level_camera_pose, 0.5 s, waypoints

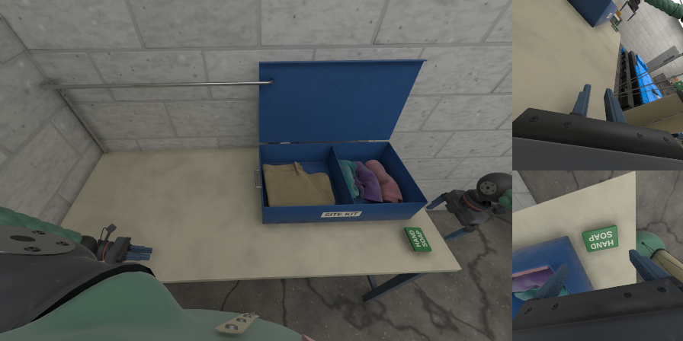R 660 709 372, -18 98 0, 0 0 -100, 110. L -404 810 293, 94 33 4, 20 -47 -86, 26. Base. Head 20 49. Camera 861, 0 76 66, 100 0 0
R665677343482598500500500400110 L399703323594533504520453414026 B500500500 E500500

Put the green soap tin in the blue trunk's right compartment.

R662703341482598500499500400110
